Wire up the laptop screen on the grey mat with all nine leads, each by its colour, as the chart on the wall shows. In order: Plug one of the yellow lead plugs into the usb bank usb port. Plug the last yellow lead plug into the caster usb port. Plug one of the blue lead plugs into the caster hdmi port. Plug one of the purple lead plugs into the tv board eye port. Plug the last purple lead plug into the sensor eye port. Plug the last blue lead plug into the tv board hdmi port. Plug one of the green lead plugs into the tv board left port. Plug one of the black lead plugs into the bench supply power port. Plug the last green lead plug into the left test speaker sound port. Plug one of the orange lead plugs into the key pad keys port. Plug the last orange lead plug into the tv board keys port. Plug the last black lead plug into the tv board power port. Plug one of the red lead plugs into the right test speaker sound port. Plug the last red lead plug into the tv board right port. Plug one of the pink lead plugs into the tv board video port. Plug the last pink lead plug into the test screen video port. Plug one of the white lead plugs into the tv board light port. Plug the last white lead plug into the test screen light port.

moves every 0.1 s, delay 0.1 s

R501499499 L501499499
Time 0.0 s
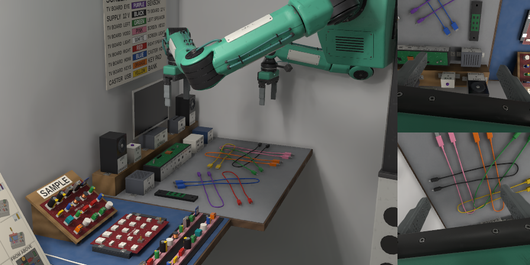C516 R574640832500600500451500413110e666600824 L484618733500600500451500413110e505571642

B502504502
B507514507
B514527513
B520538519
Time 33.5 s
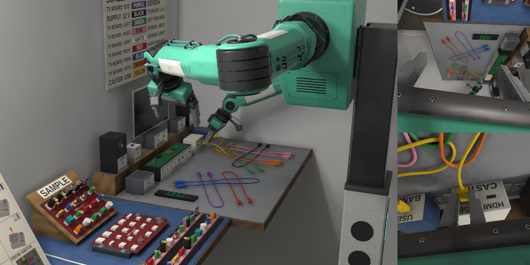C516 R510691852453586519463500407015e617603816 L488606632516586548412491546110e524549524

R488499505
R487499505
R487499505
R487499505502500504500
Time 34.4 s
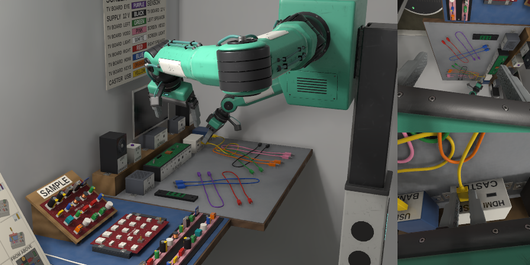C516 R509691853452586520463501407015e615604816 L488606632516586548412491546110e523549524

hold
R502498499
R503496499
R506488498
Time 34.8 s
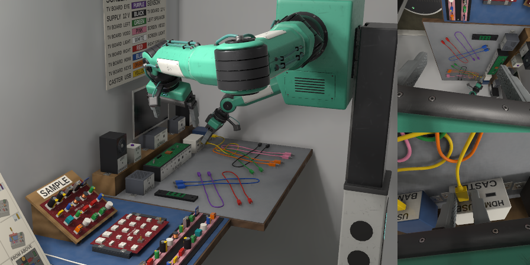C516 R508691853453586520463501407022e615604816 L487606632517586548412491546110e524549524

R509479496
R513468490
R514461481500498501503
R507471466499494500500
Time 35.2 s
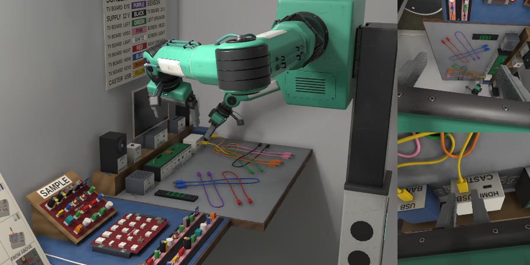C516 R512683850452586520463501407022e622598819 L487606632517586548412491546110e524549524

R497486452499492500500
R491495445500491500500
R489499444500490500500
R489501445499490499500e491511495
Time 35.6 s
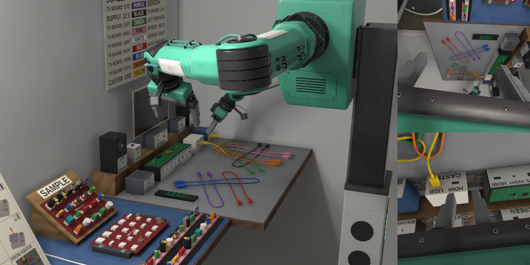C516 R512674832450586515473501404025e627594820 L488606632517586548412491546110e524549524

R490501445499490499503
R490500444500490500500
R490500444500490500500
R489500445499490500500
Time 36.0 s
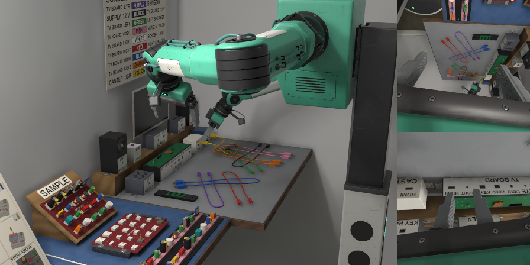C516 R507675808450586507488501401028e623600817 L487606632517586548412491546110e524549524

R489500444499490500503
R490500445500490500500
R490501444500490500500
R490500445500490500500
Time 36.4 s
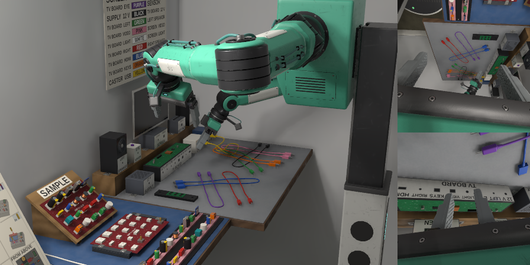C516 R501675783449586499503501400031e616609812 L487606632517586548412491546110e524549524

R490500446499490500503
R490500446499490500500e475518484
R490502447500491499500e474518482
R489510453500492499500e475518479
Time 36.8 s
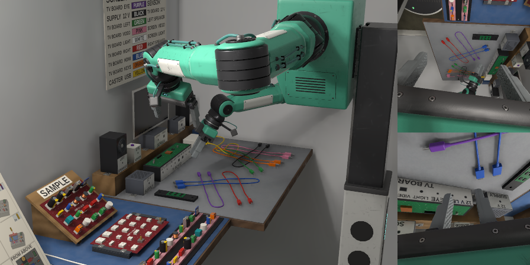C516 R496676760450586491518500402034e607618805 L487606632517586548412491546110e524549524

R489520463500494500500
R491524479500496500500
R495521493
R498512500
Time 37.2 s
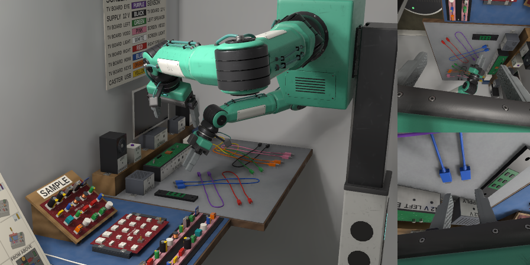C516 R490683743452587487527500404034e598625796 L487606632517586548412491546110e524549524

R501504501
hold
hold
hold
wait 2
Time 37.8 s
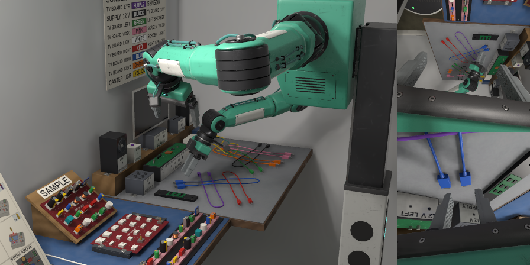C516 R490686743452587487527500404034e598626795 L487606632517586548412491546110e524549524

hold
R501499501
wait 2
R499507498500502501497
R497514495500504501496
R497518494500504500500
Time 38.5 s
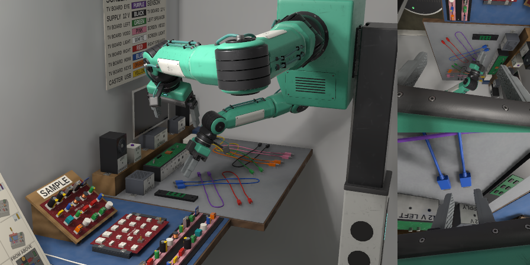C516 R489689743451586488525500403030e598627794 L487606632517586548412491546110e524549524

R496519495500504500500
R498517497
R499513500
R500507501
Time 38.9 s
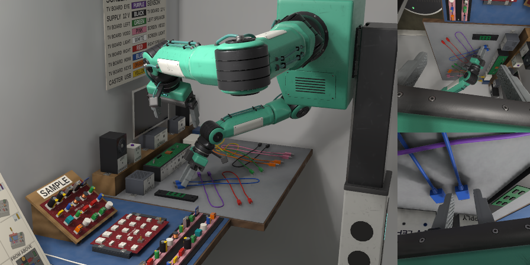C516 R487696741451587490521500402030e596631788 L487606632517586549412491546110e524549524

hold
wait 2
R500499500
R498499500
hold
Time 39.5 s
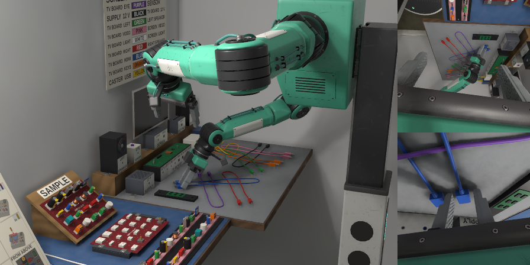C516 R487698741451587490521500402030e596631788 L487606632517586549412491546110e524549524

hold
R501500500500500500469
hold
hold
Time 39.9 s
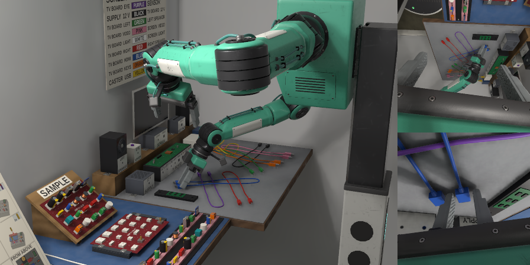C516 R486698741451587490521500402019e595631787 L487606632517586548412491546110e524549524

hold
R501497501
R502488502
R502476504499501501500
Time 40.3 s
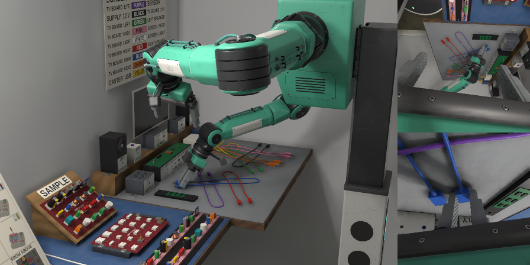C516 R486697741451587490521500402018e595631787 L487606632517586548412491546110e524549524

R504463510499504501500
R507456519500508500500
R511461532500510500500e513485522
R514471542500510501500
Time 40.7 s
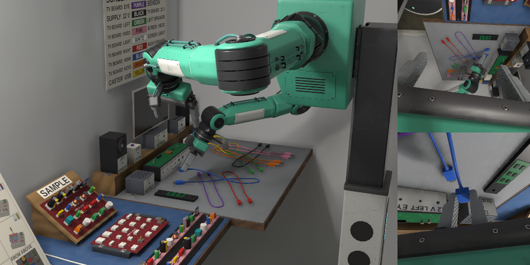C516 R488681747450586493513500401018e598628792 L487606632517586549412491546110e524549524

R516484549500509501500
R518494553500508501500
R519499555500508501500
R519499554500509501500
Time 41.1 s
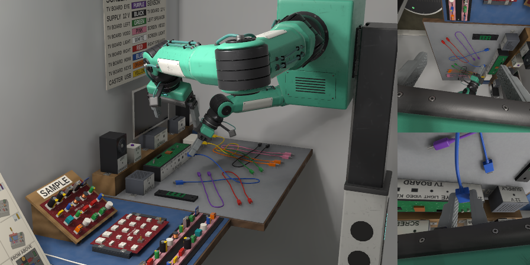C516 R496675769448586500499500400018e609620803 L487606632517586549412491546110e524549524

R519499554500509501500
R519499554500509501500
R519499555501509501500
R519499554501508501500e517475516
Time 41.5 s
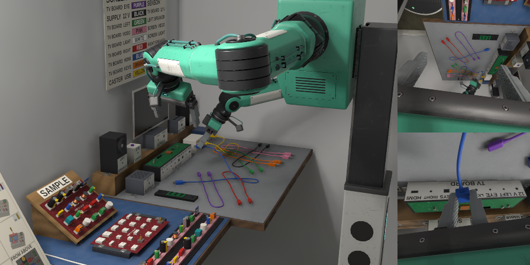C516 R504675792448585507486500401018e621611810 L487606632517586548412491546110e524549524

R518499554500508501500
R519499553500509500500
R519499554501509500500
R518500553501508501500
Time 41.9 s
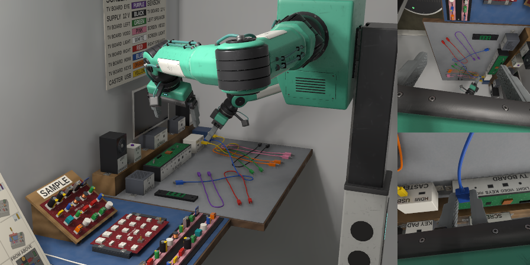C516 R512675816448584514473500404018e628600816 L487606632517586548412491546110e524549524

R514507549500507501500
R506515542500506501500
R496524527501504500500
R489530514501502500500
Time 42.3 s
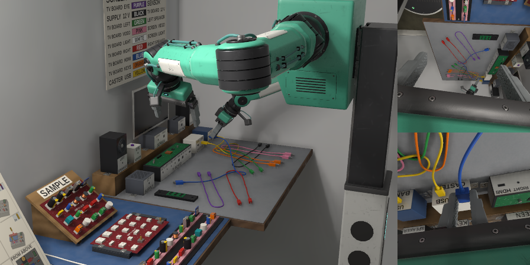C516 R517680836449584519464500407018e631595818 L488606632516586548412491546110e524549524

R488528506
R490522503
R495512501
hold
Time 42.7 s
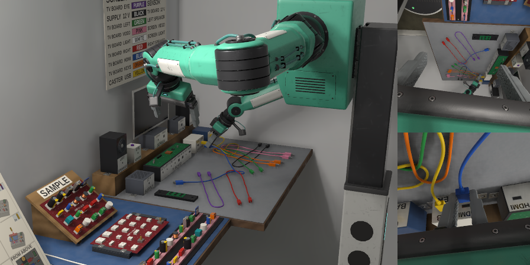C516 R512692839450584520463500407018e624604815 L487606632517586548412491546110e524549524

hold
hold
R501499499
hold
R501499499
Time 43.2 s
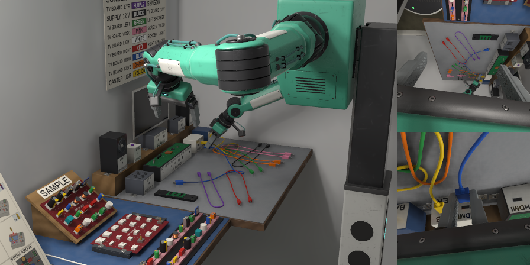C516 R512692839450584520463500407018e623605814 L487606632517586548412491546110e524549524

hold
R501499499
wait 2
R500499500
R498499501
R496498503
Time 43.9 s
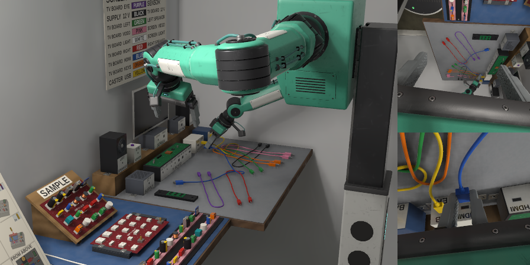C516 R512692839450584520463500407018e623605814 L487606632517586548412491546110e524549524

R496498503
R496498503
R496499503
R496499503
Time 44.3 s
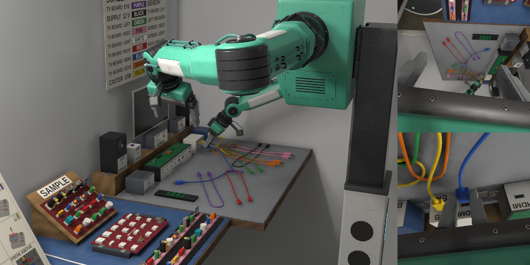C516 R509691840449584520463500407018e621606814 L487606632517586548412491546110e524549524

R496499502
R496499502
R496499502
R496499502
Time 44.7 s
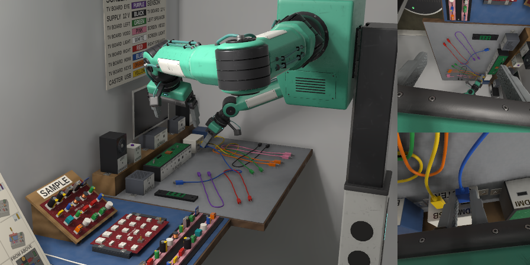C516 R507692841449584520463500407018e619606814 L487606632517586548412491546110e524549524

R496499501
R495498502
R493498502
R492498503501500502500
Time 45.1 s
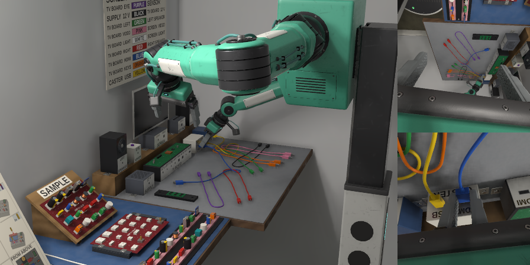C516 R506692842450584520463500407018e617607814 L488606632516586548412491546110e524549524

R491498504
R489498504501500503500
R488498505
hold
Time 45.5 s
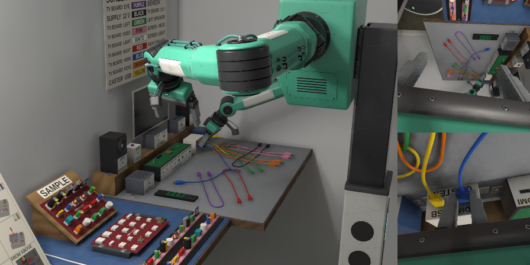C516 R505692842450584520463500407018e616608813 L488606632516586548412491546110e523549524

R491498504
hold
hold
R496499501500500502500
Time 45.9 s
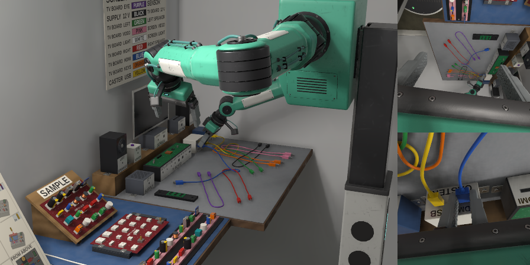C516 R505692843450584520463500407018e615608813 L488606632516586549412491546110e523549524

R500499500500500500510
R501499499500500500507
R500499499
hold
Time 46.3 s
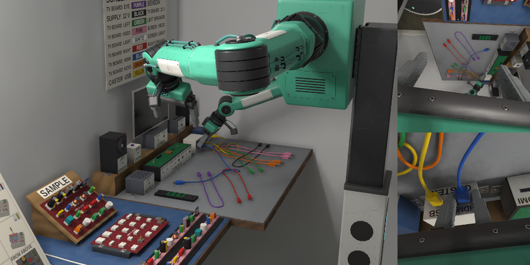C516 R504692842451585520463500407025e615607814 L487606632517586548412491546110e524549524

R503496499
R506487498
R510477496
R514466489500502500500
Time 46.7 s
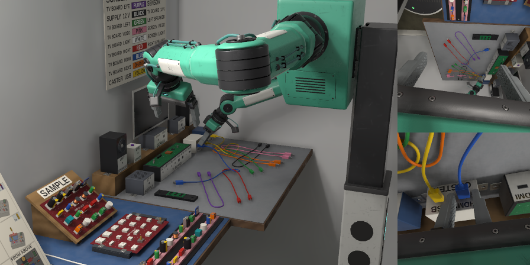C516 R506688842450585520463500407025e617606814 L487606632517586548412491546110e524549524

R516461480500505500500
R510471465499511499500e512496501
R501487452499518499500e499518489
R495497446500521499500
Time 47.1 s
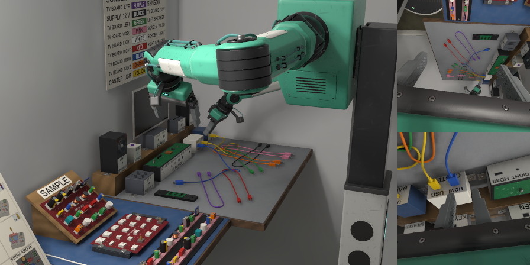C516 R511675830454585525452500413025e626600817 L488606632516586548412491546110e524549524

R494500445500522499500
R495501444499522500500
R496501445500522500500
R496501444500522499500
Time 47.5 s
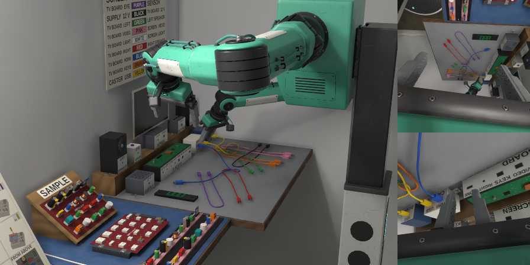C516 R508675807465585539425500434025e620616806 L487606632517586548412491546110e524549524

R495501444499522499500e467535459
R495501445499522499500e466531457
R495502446500522499500e467528454
R496511453500520500500
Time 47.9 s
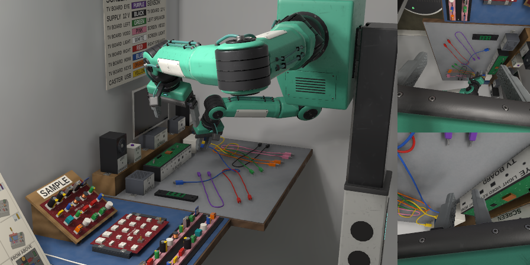C516 R505675783481586547407500462025e606632788 L487606632517586548412491546110e524549524

R497520464499516500500
R499524484499509500500
R500522500500503500500
R501514505
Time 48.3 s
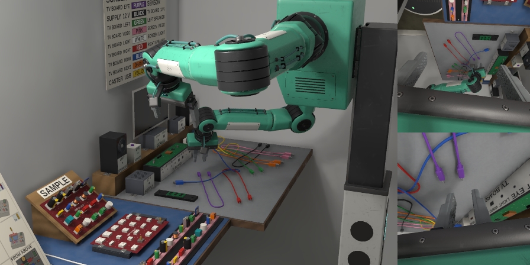C516 R503684770491586549402500481025e597640772 L487606632517586549412491546110e524549524

hold
hold
hold
hold
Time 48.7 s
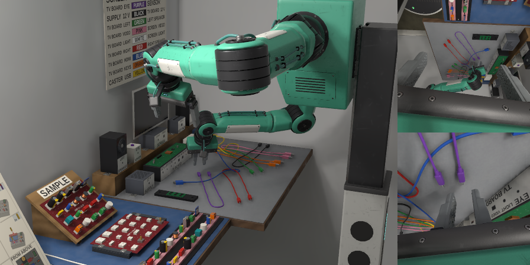C516 R503686771491586549402500481025e598640771 L487606632517586548412491546110e524549524

hold
R502500502
hold
R501499501
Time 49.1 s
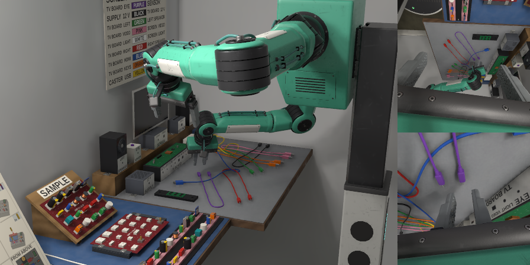C516 R503687771491586549402500481025e598640771 L487606632517586548412491546110e524549524

hold
hold
R501507500500501500500
R501515500500503500500
R502519501500504500500e497502496
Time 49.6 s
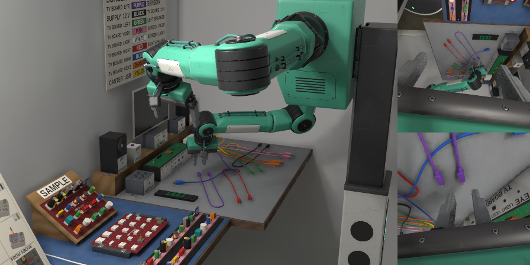C516 R503688771491586549402500482025e598641771 L487606632517586549412491546110e524549524

R501519501
R501517502499501501500
R501513502
R501507502500500500500
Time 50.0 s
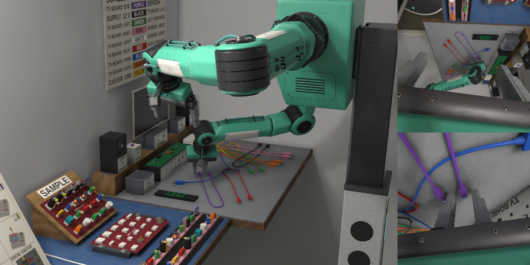C516 R503696772493587549401500486025e597641769 L487606632517586548412491546110e524549524

hold
R501499500
hold
R502499501500500500474
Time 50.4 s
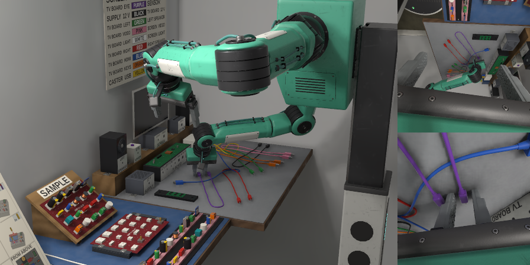C516 R503698772493587549401500486025e597642769 L487606632517586549412491546110e524549524

hold
hold
R501500500
R501498500
R500490500500498500500
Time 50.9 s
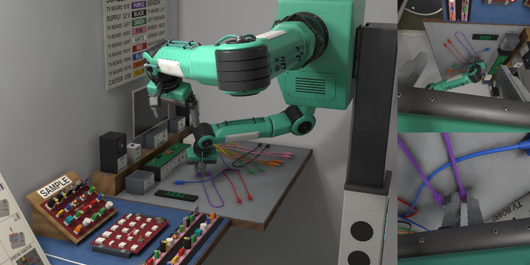C516 R503698772493587550401500486011e597642769 L487606632517586548412491546110e524549524

R499480500500495500500
R498475500500486501500
R497475500499477500500e510488527
R497476499499471500500e511484533
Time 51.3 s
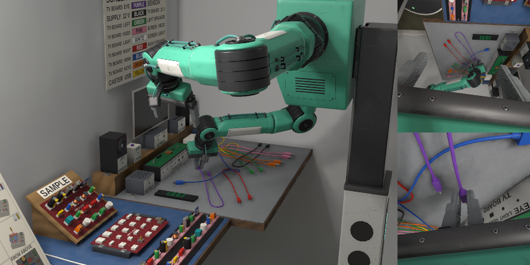C516 R502690772485587548404500471011e599640772 L487606632517586549412491546110e524549524

R496476498500470500500e510483533
R496477498500470500500e509482533
R495478498499470500500
R491483497499470500500
